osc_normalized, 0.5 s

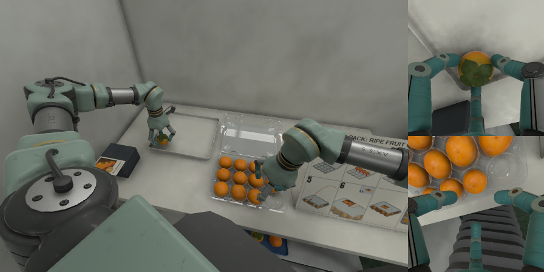R 417 64 115, -3 11 -99, -46 -88 -8, 59, tips 0 -38 139, 32 18 139, -32 18 139. L 394 548 43, 0 0 -100, 50 -87 0, 50, tips 0 32 147, 29 -17 146, -28 -16 147. Base. Head 39 46. Camera 89 55 625, 54 43 -72, 62 -78 0

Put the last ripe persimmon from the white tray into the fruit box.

[-0.058, -0.155, 0.130, 0.404, 0.130, -0.132, 0.16, 0.000, 0.000, 0.000, 0.000, 0.000, 0.000, 0.000, 0.000, 0.000, 0.035, -0.303, 0.467, -0.220, -0.053, -0.051, 0.51, 0.000, 0.000, 0.000, 0.000, 0.000, 0.000, 0.000, 0.000, 0.000, 0.000, 0.000, 0.000, 0.000, 0.000]
